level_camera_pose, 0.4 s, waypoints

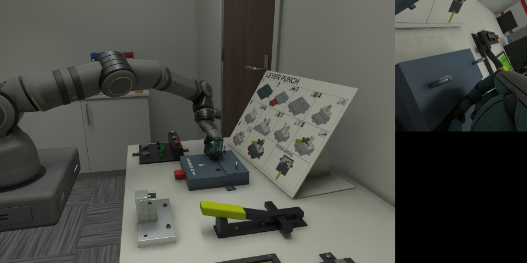R 36 351 816, -16 98 -15, 45 -6 -89, 5, tips 15 26 90, 15 51 91, 5 36 58. Base. Camera 385, 0 31 95, 100 1 0
R509588454484598485545494411005t500500500i500500500m500500500 B500500500

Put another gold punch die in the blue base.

R509588454501600493544493410003t500501499i500498499
